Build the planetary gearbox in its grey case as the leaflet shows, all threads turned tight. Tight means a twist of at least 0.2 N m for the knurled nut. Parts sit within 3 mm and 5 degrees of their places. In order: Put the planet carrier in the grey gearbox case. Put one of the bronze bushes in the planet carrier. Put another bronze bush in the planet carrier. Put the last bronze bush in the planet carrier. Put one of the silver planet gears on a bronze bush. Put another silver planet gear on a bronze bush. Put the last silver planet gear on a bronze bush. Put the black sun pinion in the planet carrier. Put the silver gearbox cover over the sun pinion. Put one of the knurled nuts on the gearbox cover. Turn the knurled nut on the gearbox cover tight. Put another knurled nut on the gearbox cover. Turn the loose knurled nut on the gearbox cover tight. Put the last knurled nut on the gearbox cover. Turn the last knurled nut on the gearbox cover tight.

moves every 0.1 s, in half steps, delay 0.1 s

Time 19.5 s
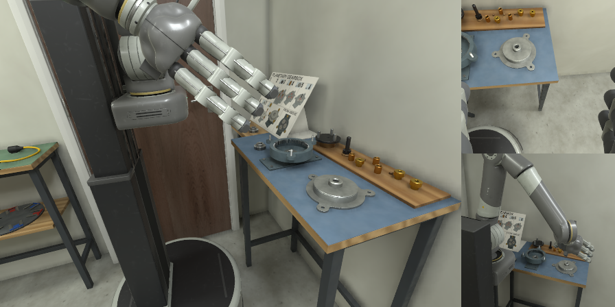C524 R502516350573568512516501401152t500408676i530590678m500590678r470590678e438403413

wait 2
R498502501
R496506502499498503500
R493510504498498505500
R491512505499498507500
R488516507499496510500
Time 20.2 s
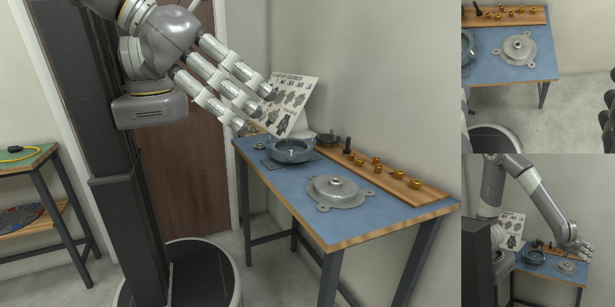C524 R500518350571570513517500402152t500408676i530590678m500590678r470590678e438403413

R485518506497494511500
R482522505495494512500
R481524506496494514500
R477526508495492516500
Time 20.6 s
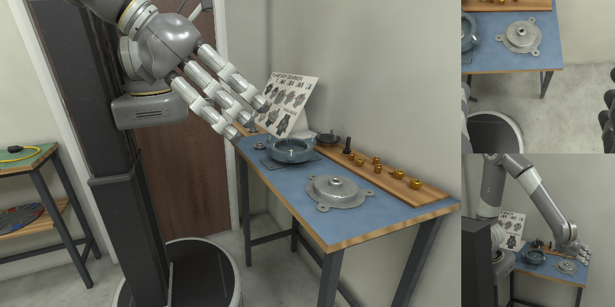C524 R497523352564576514521500402152t500408676i530590678m500590678r470590678e438403413

R473528505493492517500
R470530503493490520500
R467530502491490521500
R464530501489490522500
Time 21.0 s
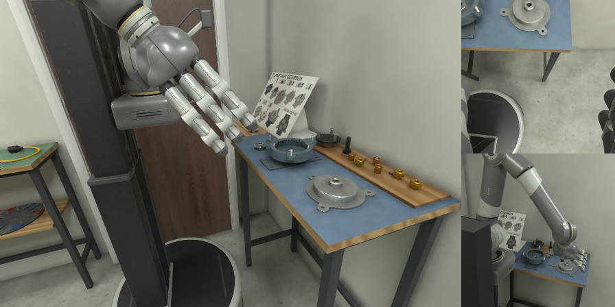C524 R490529353552584514528499404152t500408676i530590678m500590678r470590678e438403413

R462530500489488522500
R460528494487486523500
R459526488486486524500
R458524486484484525500
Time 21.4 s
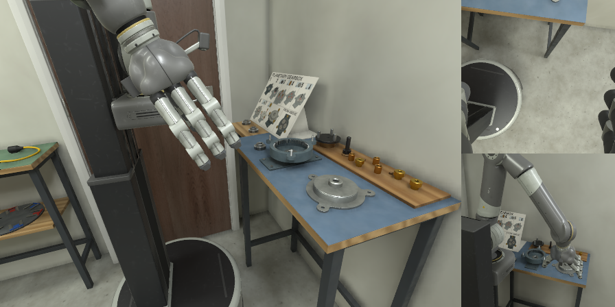C524 R481536352536593510538495408152t500408676i530590678m500590678r470590678e439403413

R459522484482484526500
R461518478481482524500
R462514473478480523500
R467512468476480522500
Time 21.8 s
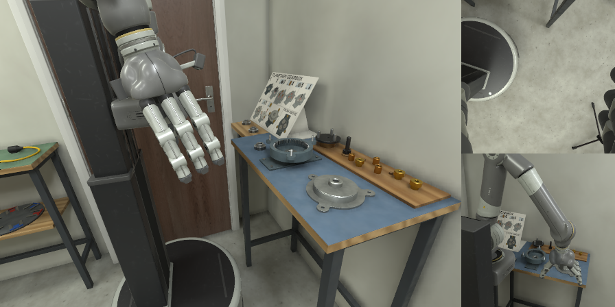C524 R471541347518598501551491415152t500408676i530590678m500590678r470590678e440403414

R472508465475478521500
R479502461474476519500
R486498458473474517500e511500508
R494494455472472515500
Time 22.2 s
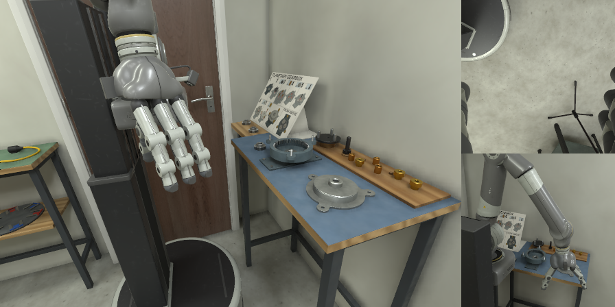C524 R465542339505599484567485427152t500408676i530590678m500590678r470590678e441402415

R504490452469466515500
R513488457472466511500
R524486460473464508500
R535484465473462505500
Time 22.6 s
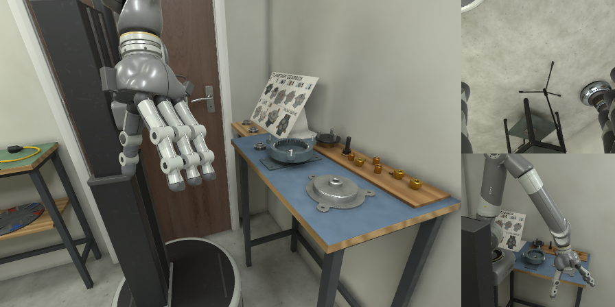C524 R467540329502593465584479450152t500408676i530590678m500590678r470590678e442402416

R547482474475460504500
R555482484478460501500
R562484493480456497500
R570484503482454496500
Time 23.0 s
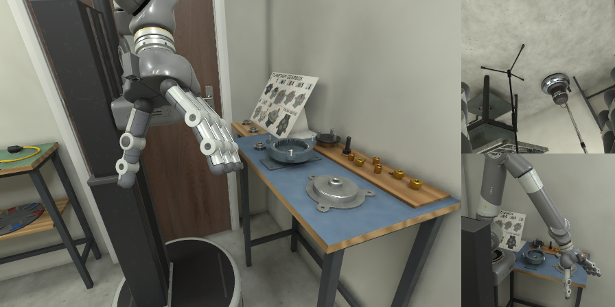C524 R478536323514586451595475483152t500408676i530590678m500590678r470590678e442402417

R575486516485452497500
R578490530488450495500
R579492545493446495500e506500506
R577494558495444496500
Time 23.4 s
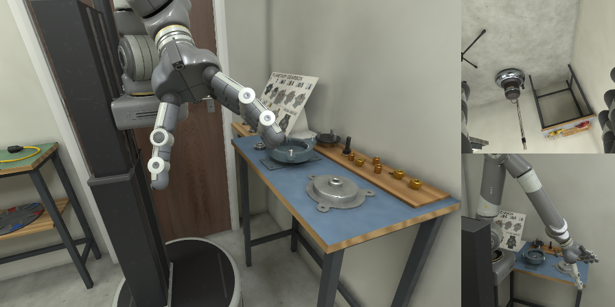C524 R496533328535580451594473521152t500408676i530590678m500590678r470590678e443402418

R589496579497434495500
R577496583500442496500
R563496573505456497500
R547496557510472497500
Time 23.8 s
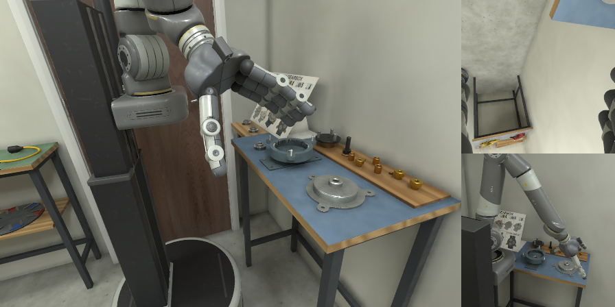C524 R513532344554578469575471559152t500408676i530590678m500590678r470590678e443402419

R537498546510482497500
R533500544508486498500e512502505
R530498543509486500500e513502507
R533498553510484501500e511500508
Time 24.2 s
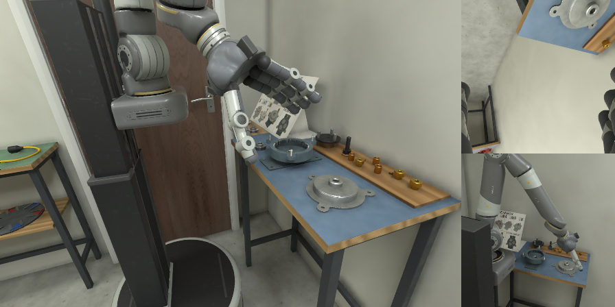C524 R521532354559579481566466567152t500408676i530590678m500590678r470590678e445402420

R533500557510484501500e508500507
R525500550510486501500e507500505
R518500545510488501500e507500505
R516502546509488504500e506500506
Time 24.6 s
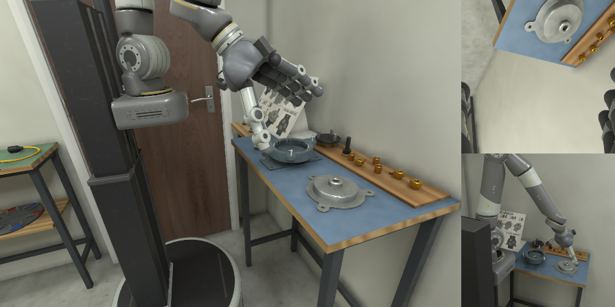C524 R528532366559580494559462571152t500408676i530590678m500590678r470590678e446402421

R514502547507488505500e506500506
R513500545507488505500e507500508
R511500544508488507500
R506502545508488507500
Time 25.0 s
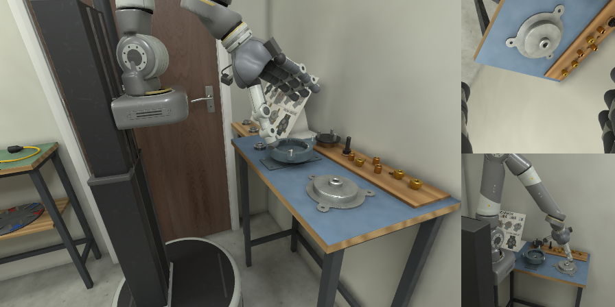C524 R531532377556583504554460574152t500408676i530590678m500590678r470590678e447402423

R504502541508488507500
R501502540507488508500
R501502540507490508500e506502511
R499502539507490508500e509502513
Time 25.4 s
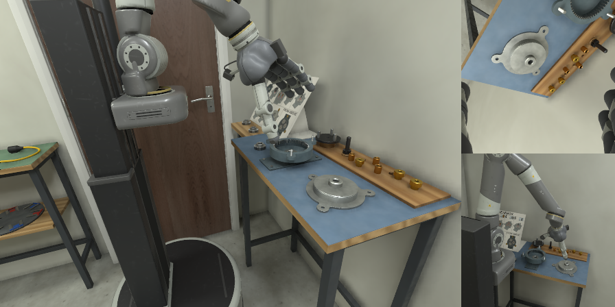C524 R531533386550585513550459576152t500408676i530590678m500590678r470590678e448402424

R498502542506488511500e508500511
R497502536505490509500e504500507
R494502531505492509500e502500508
R491502530503492510500e502500508
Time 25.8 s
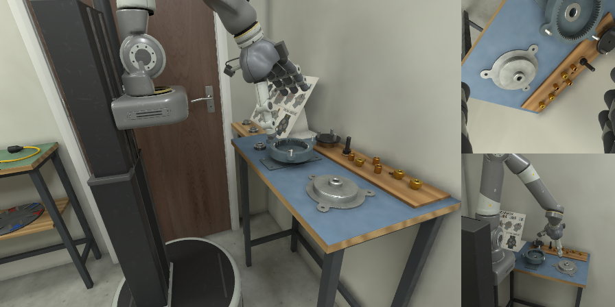C524 R531534394543588520547459578152t500408676i530590678m500590678r470590678e449402426

R493502529503492510500e502500508
R492502527503492510500e504500507
R491500525501492511500e502500508
R490500524500494509500e502500508
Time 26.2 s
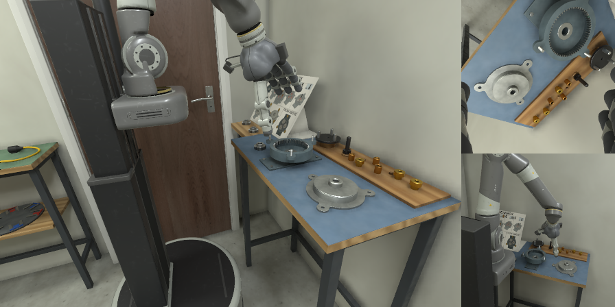C524 R529534401535590524545461580152t500408676i530590678m500590678r470590678e449402428

R489502522500494509500
R490502519500494509500
R491500516500494509500
R491500516500494509500
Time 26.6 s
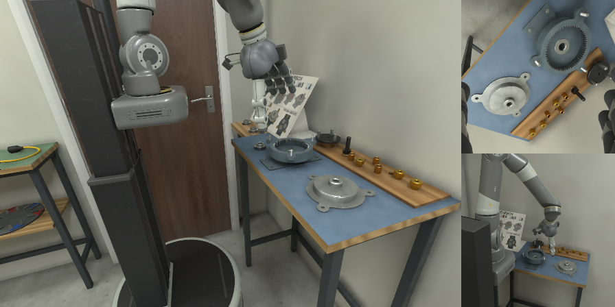C524 R526534406528593526544464582152t500408676i530590678m500590678r470590678e449402428

R491500516500496509500e503500510
R492500514499496507500e501500511
R491500512499496507500e499500507
R490500510499496507500e501500506
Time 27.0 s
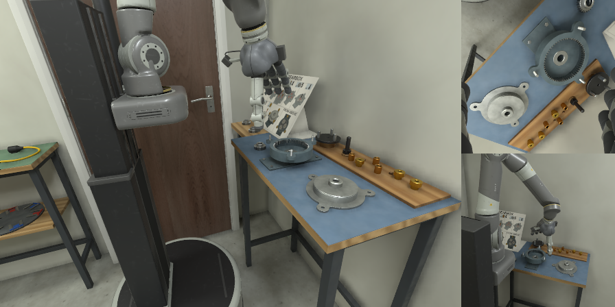C524 R524534409521594527543467584152t500408676i530590678m500590678r470590678e449402430

R491500509499496507500e501500506
R491500509498496505500e498500505
R492498507498498505500
R492498507498498505500
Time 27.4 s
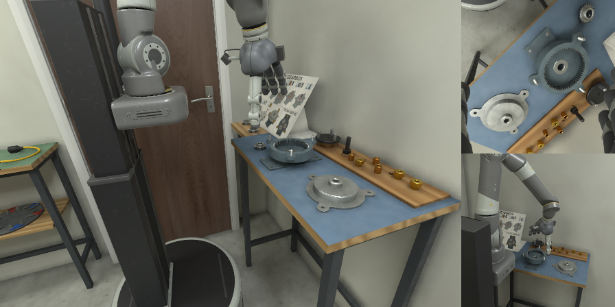C524 R522534411516595526542470585152t500408676i530590678m500590678r470590678e448402431

R494500506498498505500
R494500506498498505500
R496500505497498504500
R495498503499498503500e501500506
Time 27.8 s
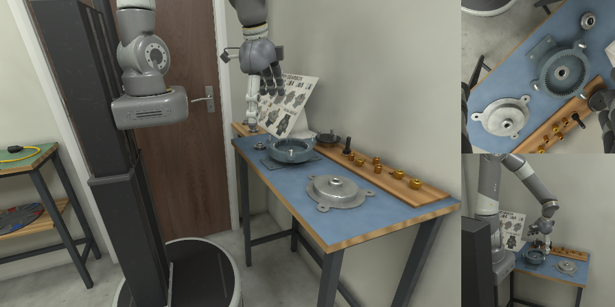C524 R521534412512596525542472586152t500408676i530590678m500590678r470590678e448402431

hold
R499500503499498503500
R498500501
R498500501
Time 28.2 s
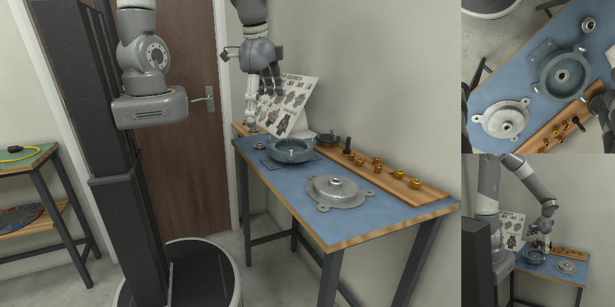C524 R520534413509596524542474587152t500408676i530590678m500590678r470590678e449402433

hold
hold
hold
hold
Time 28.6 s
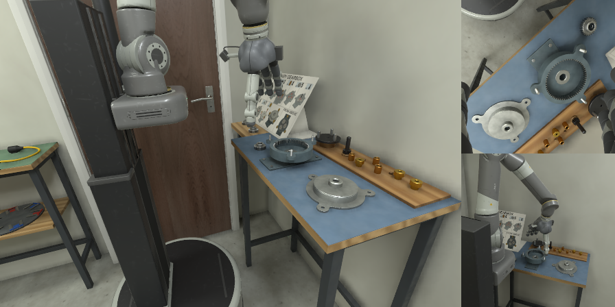C524 R520534413509596525542474587152t500408676i530590678m500590678r470590678e449402432

hold
hold
R501500502498498501500
R502500504e511502519
R505500504498496501500
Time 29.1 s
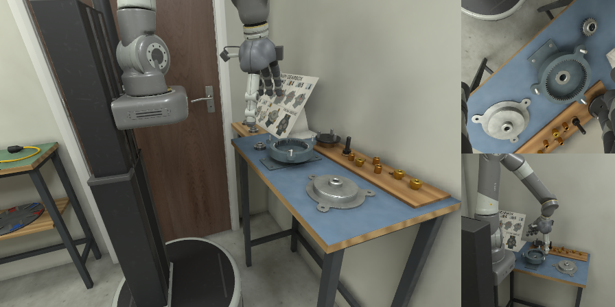C524 R520534413509597524541475588152t500408676i530590678m500590678r470590678e450402434

R508500507498496501500e519506531
R507500505498496501500e522508536
R508500507496494502500e522508540
R509500509496492502500e524510544
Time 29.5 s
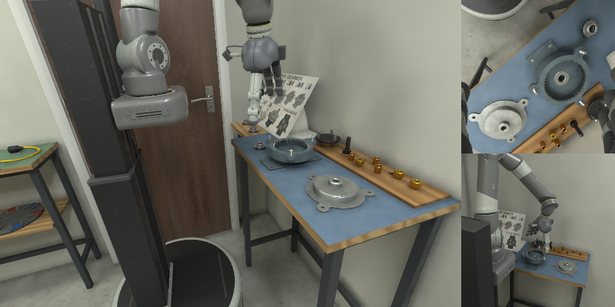C524 R522534414507597522538477590152t500408676i530590678m500590678r470590678e454404442

R512502509498492501500e526514547
R515500510497490499500e526516552
R517500511495490498500e526518556
R518500513495490498500e525522559
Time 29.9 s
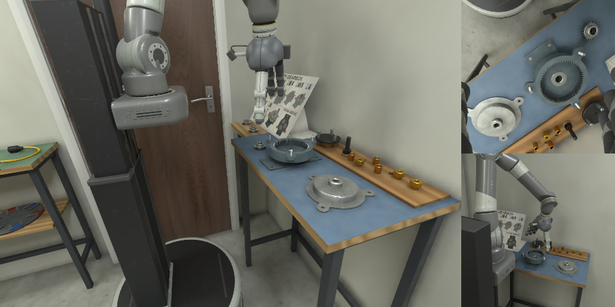C524 R525534417505598520531480593152t500408676i530590678m500590678r470590678e460407453

R519500515496488497500e526528561
R522498515496486497500e525530562
R525498516495486496500e523534563
R526500518495486496500e521536564
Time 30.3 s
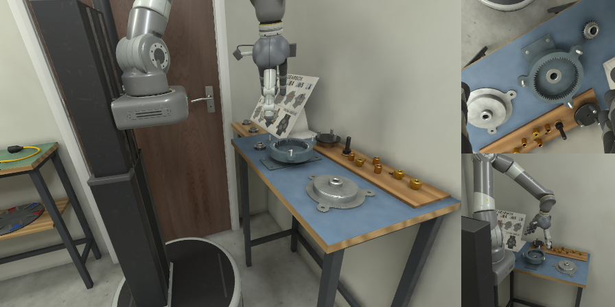C524 R530534420505598517521482596152t500408676i530590678m500590678r470590678e466414467

R527500520493484495500e518540563
R528498521494484494500e516542562
R528498521494484494500e515544560
R529500520493482492500e513544557
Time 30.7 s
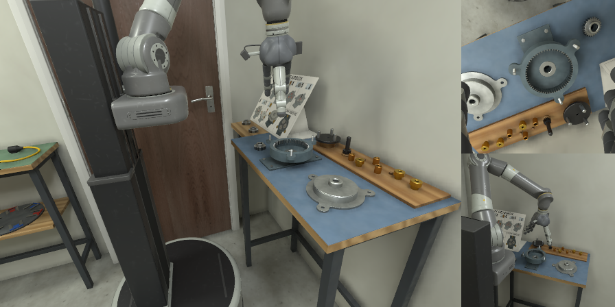C524 R536534424508599513508487599152t500408676i530590678m500590678r470590678e470424481

R529500523493482492500e509546554
R527500524494482494500e506546549
R527500524494482494500e506544545
R526500522494482494500e505544543
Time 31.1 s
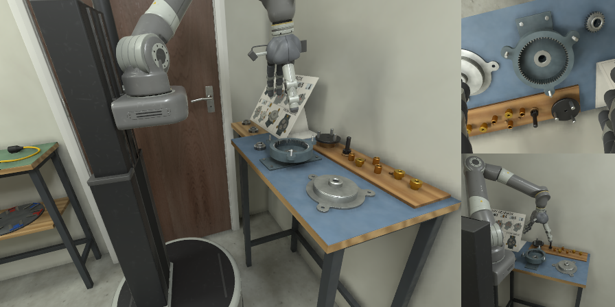C524 R543534430511599509493492599152t500408676i530590678m500590678r470590678e472434493

R522500520494484494500e502542538
R519502519496484493500e499538532
R518500520496484493500e497534529
R514500517495488496500e498530526
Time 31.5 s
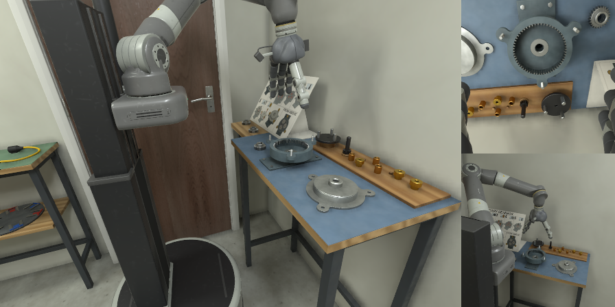C524 R547534434515599506480497598152t500408676i530590678m500590678r470590678e472443500

R512500514496490497500e500526521
R511502512498490496500e500522516
R509502509498492496500e500516512
R506500506e499510507
